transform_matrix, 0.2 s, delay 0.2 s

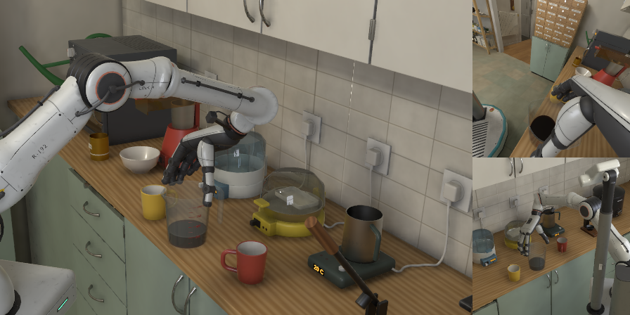R 330 517 148, -21 -27 -94, -78 63 0, 136, tips 21 -21 173, 30 148 177, 6 150 177, -18 150 172, -40 148 145. Camera 732 -897 797, -18 92 -36, 98 20 3
matrix: -0.594 -0.776 -0.214 0.330 -0.728 0.631 -0.267 0.517 0.342 -0.002 -0.940 0.148; gripper: 0.136; thumb: 0.021 -0.021 0.173; index: 0.030 0.148 0.177; middle: 0.006 0.150 0.177; ring: -0.018 0.150 0.172; little: -0.040 0.148 0.145

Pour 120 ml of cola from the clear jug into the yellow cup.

matrix: -0.594 -0.776 -0.212 0.329 -0.730 0.631 -0.263 0.517 0.338 -0.001 -0.941 0.124; gripper: 0.117; thumb: 0.021 -0.007 0.177; index: 0.030 0.128 0.178; middle: 0.006 0.129 0.178; ring: -0.018 0.129 0.172; little: -0.040 0.138 0.151
